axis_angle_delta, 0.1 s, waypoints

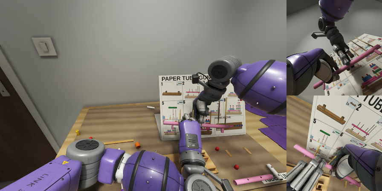R 548 -163 135, -49 2 -87, 87 4 -49, 9, tips 15 34 124, 24 58 126, 7 59 125, -10 41 59. L 535 -112 135, 89 0 -46, -46 1 -89, 10, tips 16 -33 125, 24 -58 126, 6 -58 125, -10 -43 56. Base. Head 7 30. Camera 193 12 455, 86 11 -50, 13 -99 0

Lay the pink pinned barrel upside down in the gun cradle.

right position: 0.0 -0.1 0.1; gripper: 0.0; thumb: 0.1 1.3 -0.4; index: -0.1 -0.7 -0.2; middle: -0.1 -0.5 -0.2; ring: 0.0 0.0 -0.1
left position: 0.0 0.0 0.0; gripper: 1.6; thumb: 0.0 0.3 0.0; index: 0.0 -0.3 0.0; middle: 0.0 -0.4 0.0; ring: 0.0 0.1 0.0
base: 0.0 0.0 0.0
